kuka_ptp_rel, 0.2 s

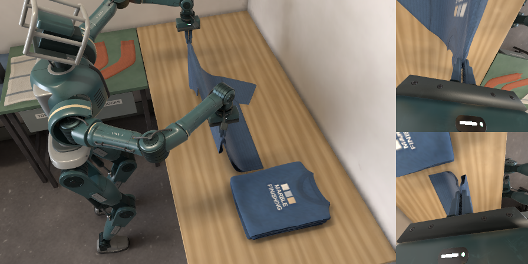R joints 97 39 -88 69 -88 99 -59, 567 -279 1066, 0 -1 -100, -100 2 0, 3. L joints -60 145 44 62 125 -80 -77, 574 343 1066, -1 0 -100, -100 1 1, 5. Torso joints 421. Base. Camera 297 -1123 2114, 13 63 -76, 97 -23 -3

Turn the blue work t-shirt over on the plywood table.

R: PTP_REL {A1 0.27, A2 0.03, A3 -0.40, A4 -0.02, A5 0.27, A6 -0.13, A7 -0.05}
R: GRIP(0.0)
L: PTP_REL {A1 -0.05, A2 0.00, A3 0.13, A4 -0.10, A5 -0.06, A6 -0.11, A7 -0.01}
L: GRIP(1.8)
SET_torso({t1 17.9})
